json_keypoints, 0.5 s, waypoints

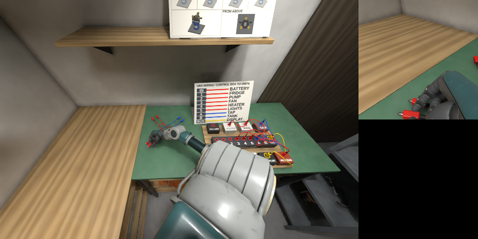R 471 -268 838, 20 61 -77, 95 -32 0, 0, tips 15 36 124, 17 58 125, 6 44 71, -10 40 62, -21 39 56. Base. Head -54 49. Camera 98 -67 1521, 39 -52 -76, -80 -59 0
{"arm": {"points": [446.6, -341.2, 930.0, 461.5, -264.9, 838.1, 480.4, -271.3, 838.1], "thumb": [15.0, 36.4, 123.9], "index": [17.0, 58.0, 125.4], "middle": [6.2, 44.1, 70.7], "ring": [-9.6, 39.8, 62.3], "little": [-20.8, 39.3, 56.0]}, "base": [0.0, 0.0, 0.000], "head": [-0.935, 0.856]}

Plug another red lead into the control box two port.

{"arm": {"points": [446.7, -341.1, 939.0, 461.2, -264.6, 847.1, 480.6, -271.0, 847.1], "thumb": [16.5, 48.0, 120.1], "index": [17.6, 45.7, 121.2], "middle": [6.3, 44.3, 65.4], "ring": [-9.5, 40.3, 58.0], "little": [-20.7, 39.6, 52.8]}, "base": [-0.1, 0.0, 0.000]}
